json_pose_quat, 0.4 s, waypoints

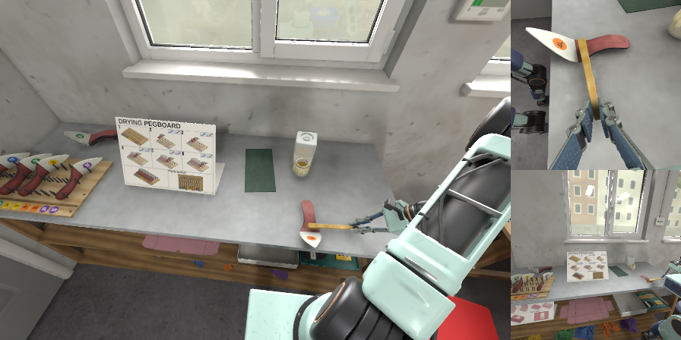R 386 -194 36, 12 59 -80, 98 4 18, 13. Base. Head 6 49. Camera -2 143 762, 66 7 -75, 10 -99 0
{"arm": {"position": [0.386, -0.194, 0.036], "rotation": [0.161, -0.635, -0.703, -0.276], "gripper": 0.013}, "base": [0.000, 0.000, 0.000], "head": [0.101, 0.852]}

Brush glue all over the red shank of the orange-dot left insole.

{"arm": {"position": [0.386, -0.217, 0.035], "rotation": [0.159, -0.635, -0.705, -0.273], "gripper": 0.009}, "head": [0.098, 0.850]}
